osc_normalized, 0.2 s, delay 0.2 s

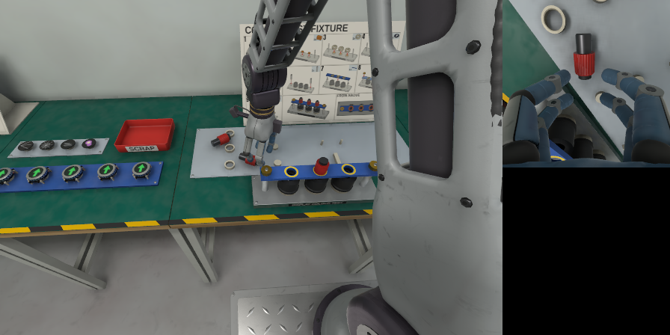R 748 129 56, 0 0 -100, 88 -48 0, 39, tips 18 -27 147, 18 28 146, -18 27 147, -18 -27 147. Base. Head -4 51. Camera 298 185 546, 63 -4 -78, -7 -100 0

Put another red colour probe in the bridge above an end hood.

[-0.002, 0.001, -0.071, 0.000, 0.000, 0.000, 0.39, 0.000, 0.000, 0.000, 0.000, 0.000, 0.000, 0.000, 0.000, 0.000, 0.000, 0.000, 0.000, 0.000, 0.000, 0.000, 0.000, 0.000]
